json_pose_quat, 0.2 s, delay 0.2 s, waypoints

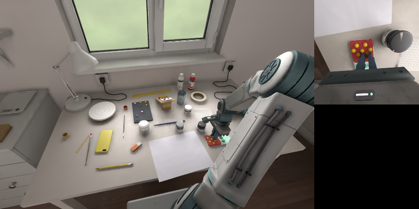R 388 -264 771, 0 0 -100, 100 0 0, 10. Base. Head -11 42. Camera 5 134 1421, 72 -14 -67, -20 -98 0
{"arm": {"position": [0.388, -0.264, 0.771], "rotation": [0.000, -0.707, -0.707, 0.000], "gripper": 0.010}, "base": [0.000, 0.000, 0.000], "head": [-0.197, 0.740]}

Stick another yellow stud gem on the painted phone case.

{"arm": {"position": [0.388, -0.264, 0.769], "rotation": [0.000, -0.708, -0.706, 0.000], "gripper": 0.020}}
